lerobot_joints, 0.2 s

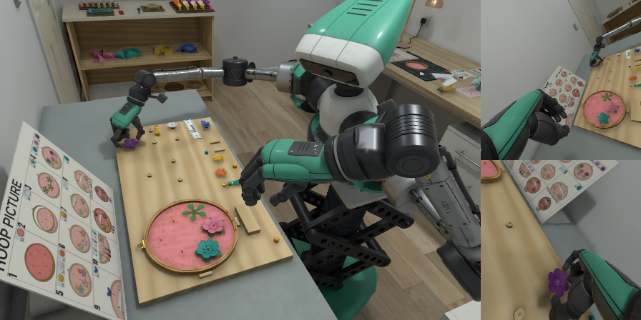R joints 95 41 -74 62 92 -60 -21, 711 -228 854, 1 1 -100, 78 62 1, 35, tips 15 12 111, 15 81 112, 7 44 74, -10 40 66, -21 39 59. L joints 89 88 -26 99 118 -88 -15, 440 382 1157, 20 -16 -97, -77 59 -26, 12, tips 15 -33 125, 21 -60 125, 4 -60 126, -12 -61 122, -28 -63 109. Torso joints 149. Base. Camera 583 724 1504, -21 -76 -61, -97 22 6
{"right_j1.pos": 95.4, "right_j2.pos": 40.9, "right_j3.pos": -74.3, "right_j4.pos": 62.4, "right_j5.pos": 92.3, "right_j6.pos": -59.7, "right_j7.pos": -21.4, "right_grip.pos": 36, "right_thumb_x.pos": 15.0, "right_thumb_y.pos": 12.2, "right_thumb_z.pos": 111.1, "right_index_x.pos": 15.4, "right_index_y.pos": 80.7, "right_index_z.pos": 111.8, "right_middle_x.pos": 6.6, "right_middle_y.pos": 43.6, "right_middle_z.pos": 73.7, "right_ring_x.pos": -9.6, "right_ring_y.pos": 40.2, "right_ring_z.pos": 65.7, "right_little_x.pos": -21.4, "right_little_y.pos": 38.6, "right_little_z.pos": 59.3, "left_j1.pos": 88.8, "left_j2.pos": 88.4, "left_j3.pos": -26.4, "left_j4.pos": 98.8, "left_j5.pos": 117.5, "left_j6.pos": -87.8, "left_j7.pos": -15.4, "left_grip.pos": 12, "left_thumb_x.pos": 14.7, "left_thumb_y.pos": -33.3, "left_thumb_z.pos": 124.7, "left_index_x.pos": 21.0, "left_index_y.pos": -60.1, "left_index_z.pos": 125.3, "left_middle_x.pos": 4.1, "left_middle_y.pos": -60.3, "left_middle_z.pos": 125.6, "left_ring_x.pos": -12.5, "left_ring_y.pos": -61.1, "left_ring_z.pos": 121.8, "left_little_x.pos": -27.5, "left_little_y.pos": -63.0, "left_little_z.pos": 109.3, "t1.pos": 148.8, "forward.pos": 0.0, "left.pos": 0.0, "turn_left.pos": 0.0}

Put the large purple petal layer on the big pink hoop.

{"right_j1.pos": 94.6, "right_j2.pos": 40.8, "right_j3.pos": -74.3, "right_j4.pos": 62.2, "right_j5.pos": 92.2, "right_j6.pos": -59.0, "right_j7.pos": -21.8, "right_grip.pos": 36, "right_thumb_x.pos": 15.0, "right_thumb_y.pos": 12.1, "right_thumb_z.pos": 111.1, "right_index_x.pos": 15.4, "right_index_y.pos": 80.9, "right_index_z.pos": 111.8, "right_middle_x.pos": 6.6, "right_middle_y.pos": 43.7, "right_middle_z.pos": 73.2, "right_ring_x.pos": -9.7, "right_ring_y.pos": 40.2, "right_ring_z.pos": 65.3, "right_little_x.pos": -21.2, "right_little_y.pos": 38.6, "right_little_z.pos": 59.3, "left_j1.pos": 88.8, "left_j2.pos": 88.4, "left_j3.pos": -26.4, "left_j4.pos": 98.9, "left_j5.pos": 117.6, "left_j6.pos": -87.8, "left_j7.pos": -15.4, "left_grip.pos": 13, "left_thumb_x.pos": 14.6, "left_thumb_y.pos": -32.9, "left_thumb_z.pos": 124.6, "left_index_x.pos": 21.0, "left_index_y.pos": -60.1, "left_index_z.pos": 125.6, "left_middle_x.pos": 4.1, "left_middle_y.pos": -60.5, "left_middle_z.pos": 125.7, "left_ring_x.pos": -12.5, "left_ring_y.pos": -60.8, "left_ring_z.pos": 121.8, "left_little_x.pos": -27.3, "left_little_y.pos": -63.4, "left_little_z.pos": 109.3, "t1.pos": 148.8, "forward.pos": -0.1, "left.pos": -0.1, "turn_left.pos": 0.0}
